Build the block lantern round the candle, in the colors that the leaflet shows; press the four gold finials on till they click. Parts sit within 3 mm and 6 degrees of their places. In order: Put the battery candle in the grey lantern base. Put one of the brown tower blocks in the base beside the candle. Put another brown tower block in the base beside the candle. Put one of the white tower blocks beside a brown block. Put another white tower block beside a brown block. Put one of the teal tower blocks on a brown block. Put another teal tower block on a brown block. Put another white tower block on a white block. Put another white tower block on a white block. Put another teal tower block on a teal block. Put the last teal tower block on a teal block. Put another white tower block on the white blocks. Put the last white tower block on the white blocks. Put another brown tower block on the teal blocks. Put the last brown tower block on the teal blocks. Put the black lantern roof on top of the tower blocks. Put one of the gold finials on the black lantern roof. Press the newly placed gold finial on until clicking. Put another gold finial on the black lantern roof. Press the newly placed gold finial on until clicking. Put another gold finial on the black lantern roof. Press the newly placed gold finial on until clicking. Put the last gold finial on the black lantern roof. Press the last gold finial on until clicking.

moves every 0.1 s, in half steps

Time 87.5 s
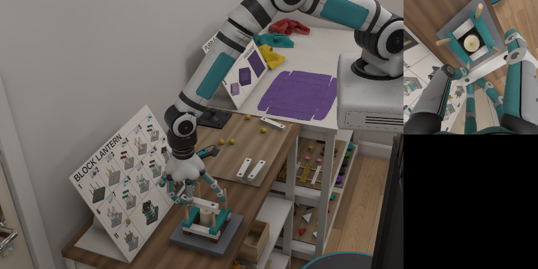C532 R480724529500600500461500408021t500481647i593470643m511515647r489514647l407469643e546586555

R504552502
R503566500
R503566500t500505498m500497499r500497499
R501550501t500500499m500499500r500499500
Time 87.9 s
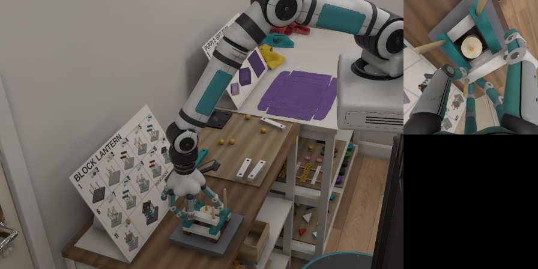C532 R481737529500600500461500408021t500481647i593470643m511515647r489514647l407469643e542595553

R503530503t500499500m500501500r500501500
Rm501501500r499501500
Rt500499500m501501500
Rm502501500r499501500
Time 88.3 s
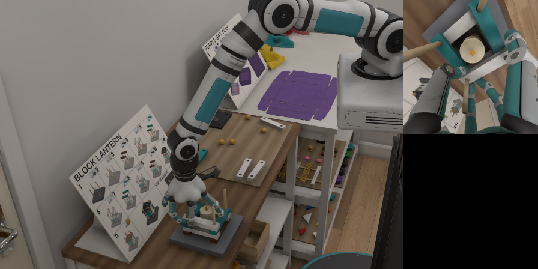C532 R481741529500600500461500408024t500479647i593470643m511516647r489516647l407469643e541598553

R501498501t500496500m503503500r497503500
Rt500497500
Rt500499500i507498496m501502500l493498496
R504486502i512496492l487496492
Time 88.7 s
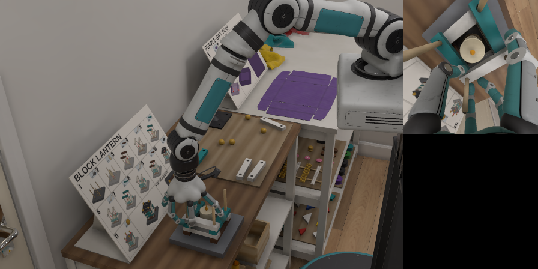C532 R480741529500600500461500408031t500476647i594469642m514518647r486518647l406469643e541599553

R504466502t500501499i515495490l487496491
R501438501i511496492l489497492
R501412501i508497493r500500499l492498493
R505396506500502500500i505499496l494498494
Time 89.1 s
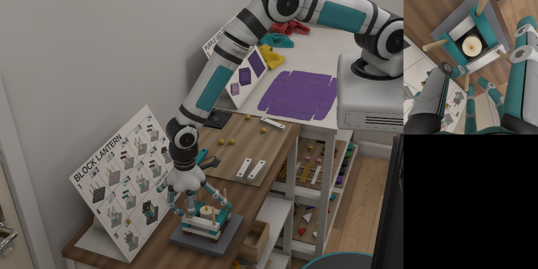C532 R480729529500600500461500408030t500477647i609464632m514519647r486518647l391464632e544590554

R512394516500504500500l497499497
R521422538500512500500l496499496
R532468562499524499500l496499496
R540504574500534497500
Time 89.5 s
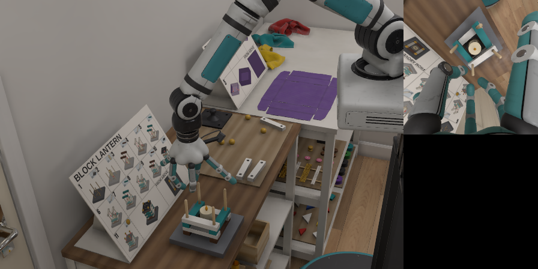C532 R485714537499600500453499412030t500477646i613464629m514519647r486518646l391465632e551576560

R540516574501538499500
R539518570500538500500
R541520569500536500500
R539520570500536500500
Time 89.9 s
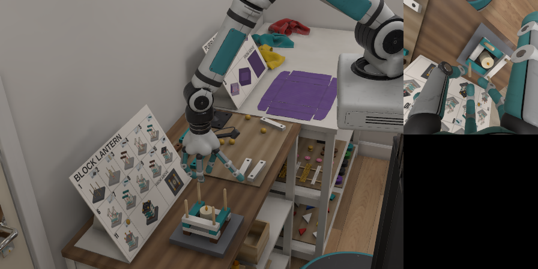C532 R493718552500600500430500428030t500477646i613464629m514519647r486518646l391465633e552573566

R538522568500538500500
R538522568500538500500
R538524568500538500500
R538524568500538500500
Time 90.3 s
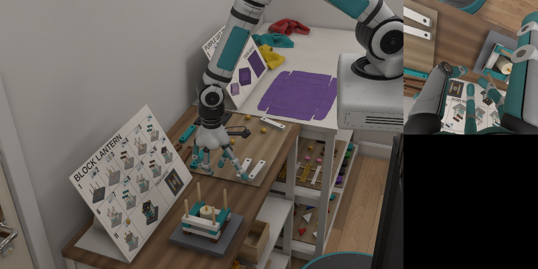C532 R500723566500600499413500451030t500477646i613464629m514519647r486518646l391465633e551572574

R538524568501536499500
R536524567503536500500
R538526566501538501500
R538528566500538500500
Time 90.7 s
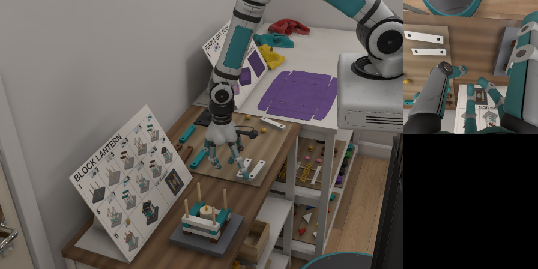C532 R508729580500600500403500477030t500477646i613464629m514519647r486518646l391465633e550573581

R536528567500538500500
R536528567500538500500
R538528566500536500500
R538528566500536500500
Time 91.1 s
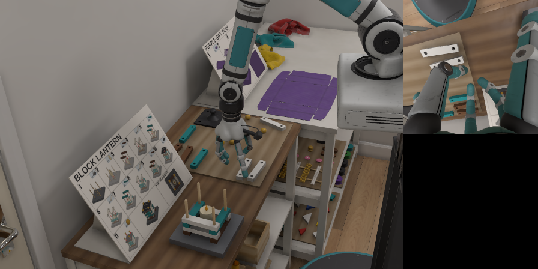C532 R515735594500600500400500505030t500477646i613464629m514519647r486518646l391465633e548576591

R536528567501538501500
R539530570500536500500
R542532576500534500500
R538530571500526500500
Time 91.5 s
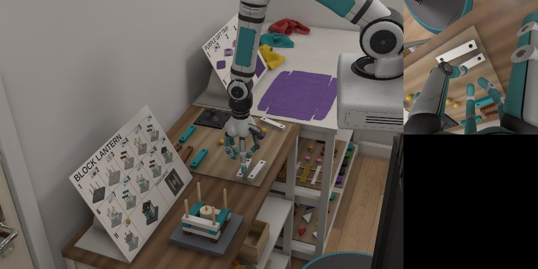C532 R523742609500600499405500531030t500477646i613464629m514519647r486518646l391465633e547581603

R533524557
R521514535503504500500
R511506515
R503500503500500500500
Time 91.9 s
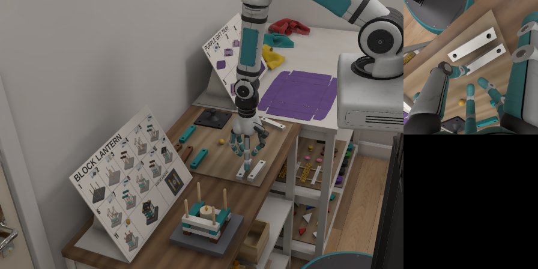C532 R528746617500600500407500537030t500477646i613464629m514519647r486518646l391465633e547584610

hold
hold
hold
R503518500
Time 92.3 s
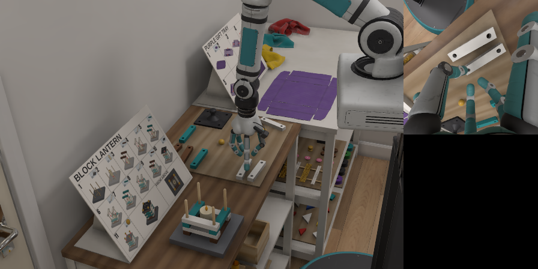C532 R528746617500600500407500537030t500477646i613464629m514519647r486518646l391465633e547584610

R503538500t500501500m498498499r501500500
R503548500t500505500m497495499r503497500
R501542501
R503524500t500505500m497496500r502497500
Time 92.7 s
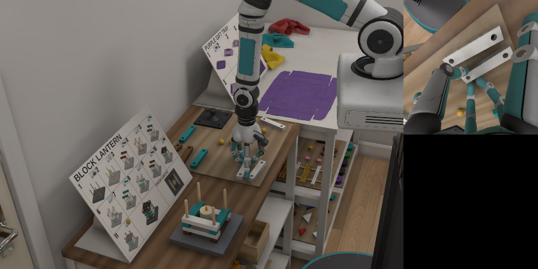C532 R528755617500600500407500537024t500480647i613464629m511516646r488517646l391465633e543592612

Rt500499500m500501500r503496500
Rt500502499m500499500r500499500
Rt500506497i498500502m498496498r502497498l498499498
R501496501t500508497i495501505l502500501
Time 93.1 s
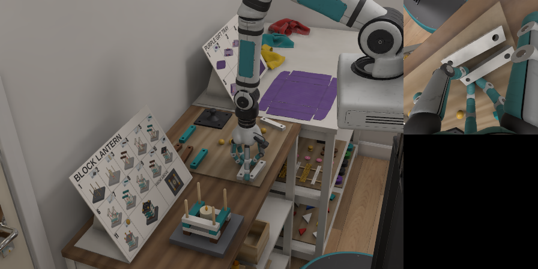C532 R528756617500600500407500537022t500480647i612464630m511515647r489516647l391465633e543593612

R501476501i493502506r502496498l504501503
R501450501i493502506m498496498l504501503
R501420499t500505497i494502505l502501501
R500400494500502500500i495502504m498495497
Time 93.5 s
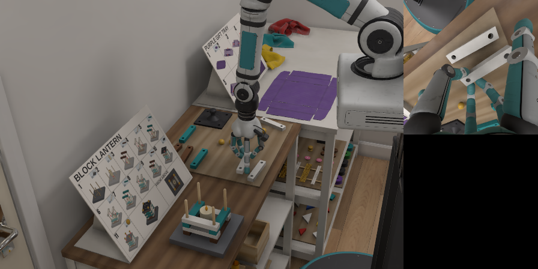C532 R528746617500600500407500537021t500481647i605466636m510515647r489516646l399467639e547584610

R497398484500514500500
R496410474500528500500m498495498l497499498
R493430466500536500500
R489446458499540499500
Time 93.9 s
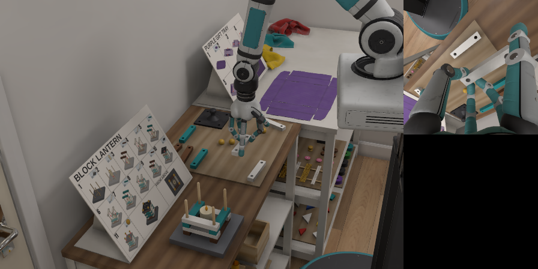C532 R526727612499600500415499552021t500481646i601467639m510515646r490515646l400467640e557568602

R487460453499540499500
R487470447500538500500
R486478443500538500500
R484482441500540500500i499500501r501496498
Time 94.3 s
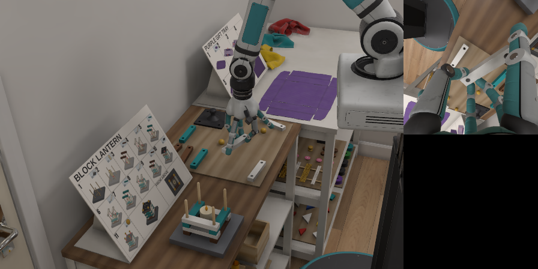C532 R523720601500600501433500574021t500481646i601467639m510515647r490515646l398467638e560563594

R483486440499540501500
R485488438499540501500
R485490438499540501500i500500499m499495498
R485490438499538501500
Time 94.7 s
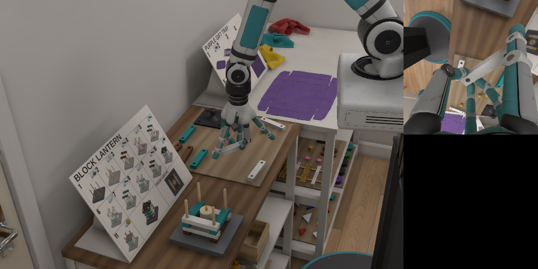C532 R519718588500600501458499591021t500481646i600468640m510515647r489515646l398467638e560562585

R485492438499538499500
R483494440499540499500
R485496438499540501500
R485496438499540501500
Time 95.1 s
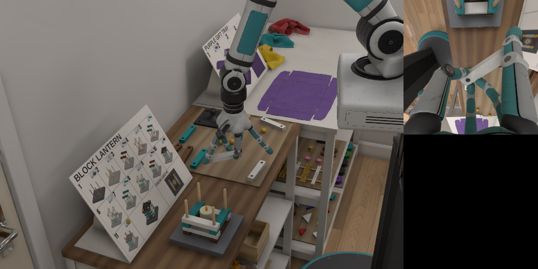C532 R515717574500600500486500599021t500481646i597469642m510515647r490515646l398467638e560563578

R485498438499538501500
R485500438500538500500
R485500438500540500500
R485502438499540501500
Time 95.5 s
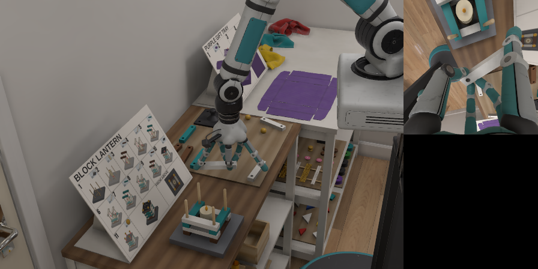C532 R511717560500600501515499599021t500481646i597469642m510515647r490515646l398467638e559565570

R483504434499538501500
R481504431499536501500
R483504437499526501500
R488504448500512500500
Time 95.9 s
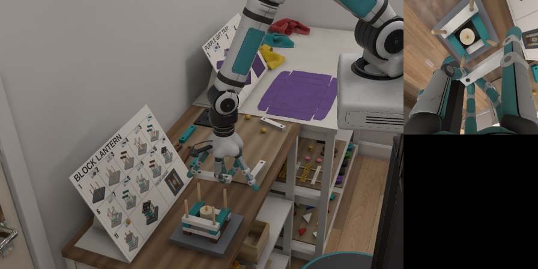C532 R507719546500600500539500592021t500481646i597469642m510515647r490515646l398467638e557568563

R494500470500504500500
hold
Rr500496499
hold
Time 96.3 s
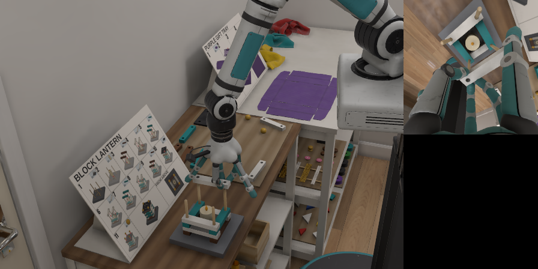C532 R506719542500600501541499591021t500481646i597469642m510515647r489515646l398467638e557569560

hold
hold
hold
R503498503
hold
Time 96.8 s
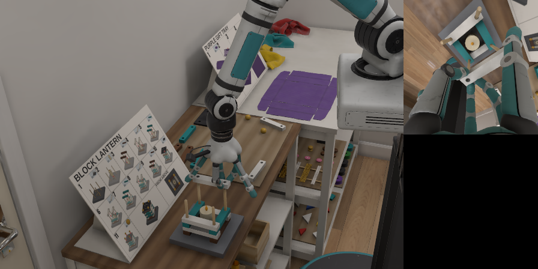C532 R506719542500600500541500591021t500481646i597469642m510515647r489515646l398467638e557569560

hold
hold
R500506503
R500514503500502500500
R500518503
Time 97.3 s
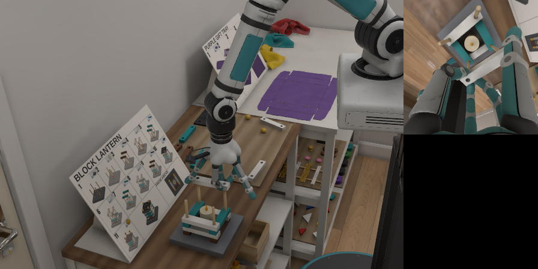C532 R506721542500600501541500591021t500481646i597469642m510515647r489515646l398467638e556570560

R503520503
R504530502
R503544503
R503560503
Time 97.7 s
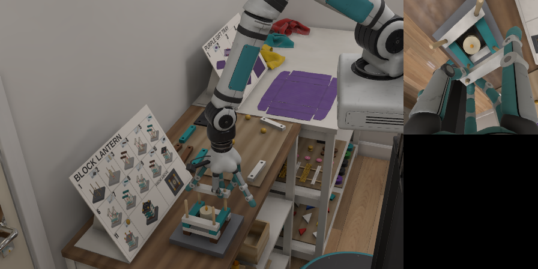C532 R506729543500600501541499591021t500481646i597469642m510515646r489515646l398467638e552575559

R501568501t500504498i504499497m500496498
R503558500499500501500t500501499i501500499m500499499r500499499
R503540500t500499500i501500500m500501500r500501500
R503520503r499501500
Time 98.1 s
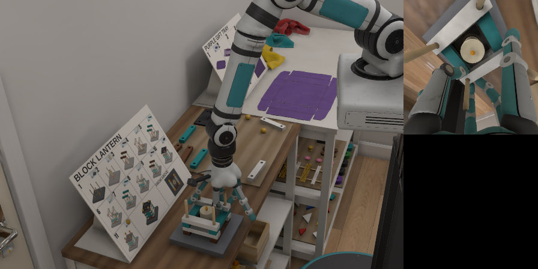C532 R506741542500600500541500591023t500479647i596469643m510515646r489516646l398467638e546584557

Rm501501500r499501500
Rt500499500r499501500
Rt500498500i502499498m503503500r498502500l499500499
R503494500t500498500i502499499
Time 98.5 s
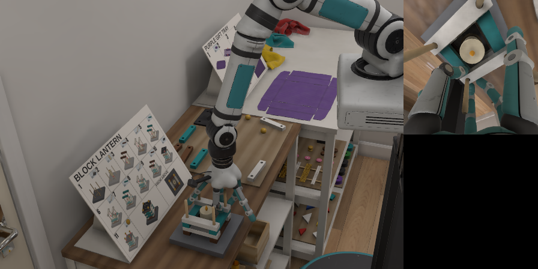C532 R506741543500600500541500591027t500478647i598469641m512517646r488517646l398467639e546585557

R503476500i506498496l496499497
R501450501i510497493l492497494
R503420503r500501500l493498494
R503402506i509497493
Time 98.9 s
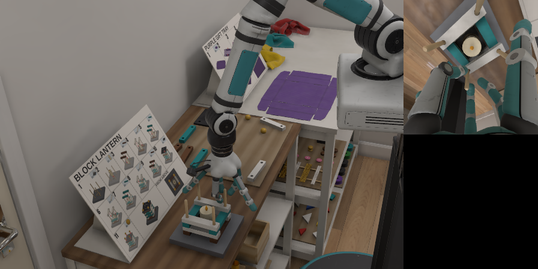C532 R506729543499600500541500591030t500477647i606466635m513519646r487518646l395466636e550578558

R498408531500494500500i507498494l496499497
R494432559501488499500i504498496
R490470584501478499500i503499497
R490502596500468500500l496498497
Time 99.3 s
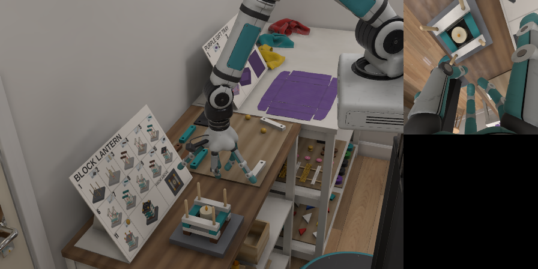C532 R504718556500600500530500595030t500477647i611464630m513519646r487519646l392465634e556568567

R489516599500462500500l496499497
R490518596500462500500l496498496
R490518593500462500500l496499496
R488518594500460500500
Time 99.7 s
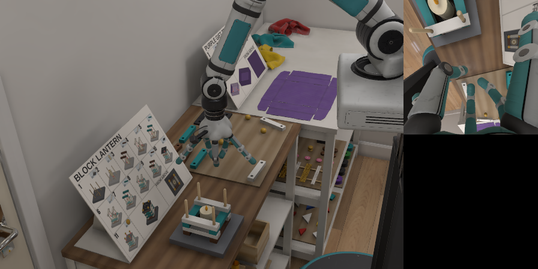C532 R501722576500600499502501600030t500477647i612464630m513519646r487519646l390464631e552570578

R485518594501460501500l497499497
R485520594501462501500
R481518593501462501500
R480520594501460499500
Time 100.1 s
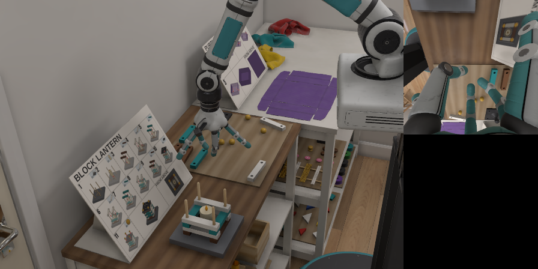C532 R497726596500600500473500596030t500477647i612464629m513519646r487519646l389464631e549574589

R476520592501460499500
R476522589501462501500
R473522589501462501500
R472522588501460501500
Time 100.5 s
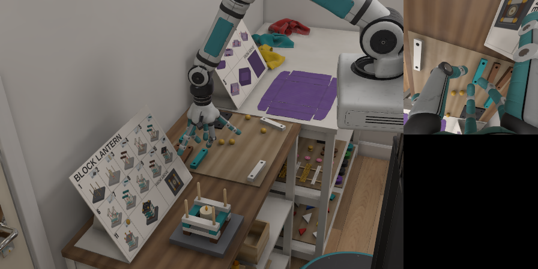C532 R491731615500600500447500585030t500477647i612464629m513519646r487519646l389464631e545582600

R469524588500460500500
R466524588500462500500
R465524586501462501500
R465524586501462501500
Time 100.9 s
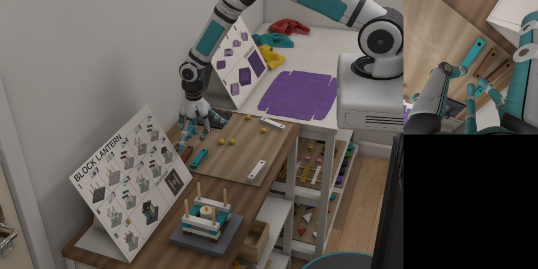C532 R484737634500600500425500566030t500477647i612464629m513519646r487519646l389464631e543592611

R465524583501462501500
R463524585501462501500
R462526589500466500500
R463528590500472500500
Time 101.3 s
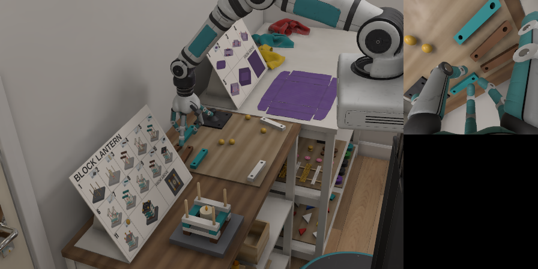C532 R475743653501600499410501544030t500477647i612464629m513519646r487519646l389464631e541606620

R469522576501484501500
R479514554501494501500
R490506528
hold
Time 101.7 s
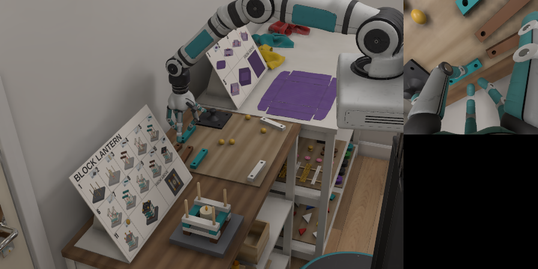C532 R471746663500600500408501539030t500477647i612464629m513519646r487519646l389464631e541619625

R500498500501500501500
hold
R501500499
R501518499
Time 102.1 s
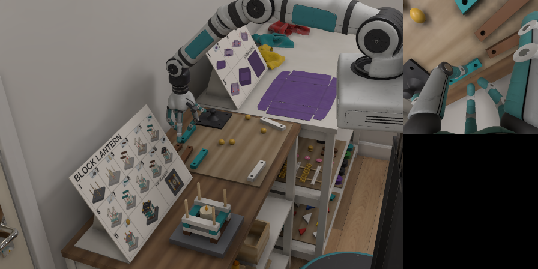C532 R471746663500600500408500539030t500477647i612464629m513519646r487519646l389464631e541619625

R501536499t500502500m499499500r501499500l499499498
R501544499t500505500m498496500r502496500
R501540499t500505500
R501524499t500505500m497496500r503496500
